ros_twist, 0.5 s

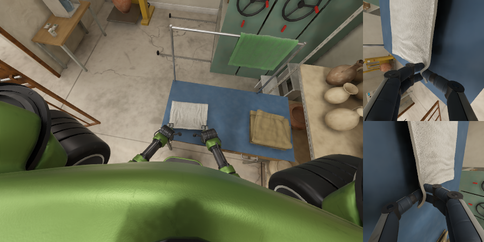R 410 -107 847, 70 6 -71, 71 6 70, 0, tips 0 -8 143, 12 7 145, -12 6 145. L 387 137 847, 70 7 -71, -71 -6 -70, 0, tips 0 5 142, 12 -6 145, -12 -7 145. Base. Camera 86 9 1806, 35 6 -93, 16 -99 0

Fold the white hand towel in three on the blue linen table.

right_twist: {linear: {x: -0.005, y: 0.000, z: -0.005}, angular: {x: -0.01, y: 0.02, z: -0.01}}
right_gripper: {position: 0.000}
right_thumb: {thumb_x: 0.000, thumb_y: 0.000, thumb_z: 0.000}
right_index: {index_x: 0.000, index_y: 0.000, index_z: 0.000}
right_middle: {middle_x: 0.000, middle_y: 0.000, middle_z: 0.000}
left_twist: {linear: {x: -0.005, y: 0.001, z: -0.005}, angular: {x: -0.01, y: 0.01, z: 0.00}}
left_gripper: {position: 0.000}
left_thumb: {thumb_x: 0.000, thumb_y: 0.000, thumb_z: 0.000}
left_index: {index_x: 0.000, index_y: 0.000, index_z: 0.000}
left_middle: {middle_x: 0.000, middle_y: 0.000, middle_z: 0.000}
cmd_vel: {linear: {x: 0.000, y: 0.000}, angular: {z: 0.000}}
